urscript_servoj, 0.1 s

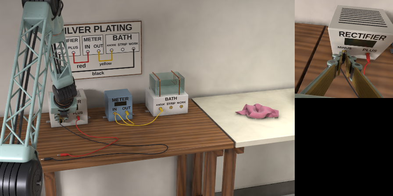R joints -11 37 122 -35 -28 -159, 864 256 67, 61 39 -69, 50 -87 -5, 11. Torso joints 23. Base. Camera -991 -697 948, 90 25 -35, 26 -97 0
servoj([-0.1943, 0.6480, 2.1248, -0.6124, -0.4850, -2.7795])
rq_move(240)
set_torso([0.023])
set_base([0.000, 0.000, 0.0000])

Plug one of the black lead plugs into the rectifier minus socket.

servoj([-0.1975, 0.6542, 2.1057, -0.6209, -0.4772, -2.7666])
rq_move(255)
set_base([0.000, 0.000, 0.0001])
